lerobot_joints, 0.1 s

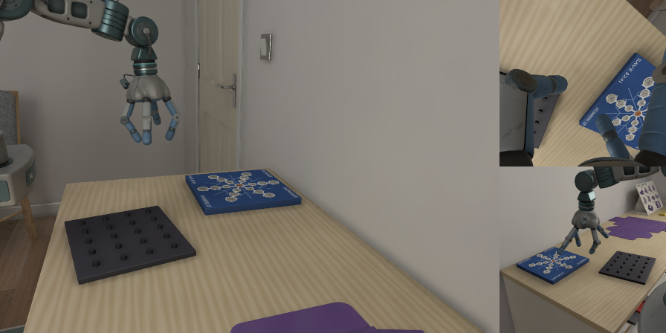R joints 99 -114 29 80 6 68 25, 479 -60 175, 7 -2 -100, 96 -27 8, 60, tips 0 -40 157, 124 0 138, 0 39 158, -124 0 138. Torso joints 548. Base. Camera 321 -1077 403, 38 88 -29, 92 -39 3
{"j1.pos": 99.0, "j2.pos": -114.5, "j3.pos": 28.8, "j4.pos": 79.6, "j5.pos": 6.2, "j6.pos": 67.9, "j7.pos": 25.1, "grip.pos": 38, "thumb_x.pos": 0.0, "thumb_y.pos": -39.9, "thumb_z.pos": 157.3, "index_x.pos": 124.3, "index_y.pos": 0.0, "index_z.pos": 137.9, "middle_x.pos": 0.0, "middle_y.pos": 39.5, "middle_z.pos": 157.7, "ring_x.pos": -123.9, "ring_y.pos": 0.0, "ring_z.pos": 138.2, "t1.pos": 547.9, "forward.pos": 0.0, "left.pos": 0.0, "turn_left.pos": 0.0}

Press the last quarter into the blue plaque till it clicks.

{"j1.pos": 103.2, "j2.pos": -119.6, "j3.pos": 22.1, "j4.pos": 86.9, "j5.pos": 3.6, "j6.pos": 69.5, "j7.pos": 28.0, "grip.pos": 38, "thumb_x.pos": 0.0, "thumb_y.pos": -40.6, "thumb_z.pos": 157.6, "index_x.pos": 124.3, "index_y.pos": 0.0, "index_z.pos": 137.9, "middle_x.pos": 0.0, "middle_y.pos": 39.8, "middle_z.pos": 157.6, "ring_x.pos": -123.9, "ring_y.pos": 0.0, "ring_z.pos": 137.7, "t1.pos": 548.0, "forward.pos": 0.1, "left.pos": -0.1, "turn_left.pos": 0.0}
